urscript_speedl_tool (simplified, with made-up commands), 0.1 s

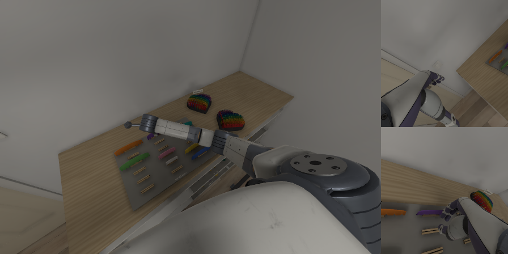R -199 599 449, -3 100 -3, -5 3 100, 15, tips 15 36 124, 21 66 125, 4 66 125, -10 41 67, -21 38 63. L -596 199 -29, 0 100 0, 44 0 -90, 96, tips 15 12 123, 21 -106 124, 4 -106 125, -13 -107 122, -28 -104 102. Base. Head -26 50. Camera 688, 0 77 64, 100 0 0

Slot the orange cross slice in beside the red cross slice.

right: speedl(in_tool([0.268, -0.052, 0.017, -0.09, -0.03, -0.78]), a=5)
right: rq_move(217)
right: set_thumb([0.000, 0.000, 0.000])
right: set_index([0.000, 0.000, 0.000])
right: set_middle([0.000, 0.000, 0.000])
right: set_ring([0.000, 0.000, 0.000])
right: set_little([0.000, 0.000, 0.000])
left: speedl(in_tool([0.000, 0.000, 0.000, 0.00, 0.00, 0.00]), a=5)
left: rq_move(0)
left: set_thumb([0.000, 0.000, 0.000])
left: set_index([0.000, 0.000, 0.000])
left: set_middle([0.000, 0.000, 0.000])
left: set_ring([0.000, 0.000, 0.000])
left: set_little([0.000, 0.000, 0.000])
set_base([0.000, 0.000, 0.00])
set_head([0.00, 0.00])
